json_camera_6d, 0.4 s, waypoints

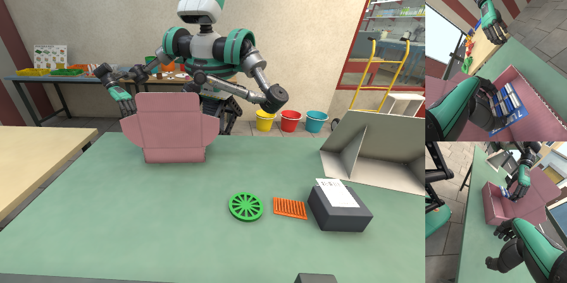R -409 -133 945, 0 89 46, 85 24 -47, 52, tips 15 13 124, 21 81 125, 4 81 125, -13 81 122, -28 83 109. L -156 -71 821, -1 93 38, 100 0 4, 55, tips 15 -13 124, 20 -82 125, 4 -83 125, -13 -75 121, -28 -79 109. Base. Camera 1297, 1 -85 -53
{"right": {"position": [-0.409, -0.133, 0.945], "rotation": [0.524, -0.391, 0.756, 0.851, 0.239, -0.467], "gripper": 0.052, "thumb": [0.015, 0.013, 0.124], "index": [0.021, 0.081, 0.125], "middle": [0.004, 0.081, 0.125], "ring": [-0.013, 0.081, 0.122], "little": [-0.028, 0.083, 0.109]}, "left": {"position": [-0.156, -0.071, 0.821], "rotation": [-0.033, -0.377, 0.926, 0.999, 0.001, 0.036], "gripper": 0.055, "thumb": [0.015, -0.013, 0.124], "index": [0.020, -0.082, 0.125], "middle": [0.004, -0.083, 0.125], "ring": [-0.013, -0.075, 0.121], "little": [-0.028, -0.079, 0.109]}, "base": [0.000, 0.000, 0.000]}

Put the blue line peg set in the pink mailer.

{"right": {"position": [-0.409, -0.133, 0.945], "rotation": [0.524, -0.391, 0.756, 0.851, 0.239, -0.467], "gripper": 0.052, "thumb": [0.015, 0.013, 0.124], "index": [0.021, 0.081, 0.125], "middle": [0.004, 0.081, 0.125], "ring": [-0.013, 0.081, 0.122], "little": [-0.028, 0.083, 0.109]}, "left": {"position": [-0.157, -0.060, 0.828], "rotation": [-0.033, -0.370, 0.928, 0.999, 0.002, 0.036], "gripper": 0.040, "thumb": [0.015, -0.032, 0.121], "index": [0.021, -0.071, 0.124], "middle": [0.004, -0.076, 0.124], "ring": [-0.013, -0.075, 0.121], "little": [-0.028, -0.079, 0.109]}, "base": [0.000, 0.000, 0.001]}
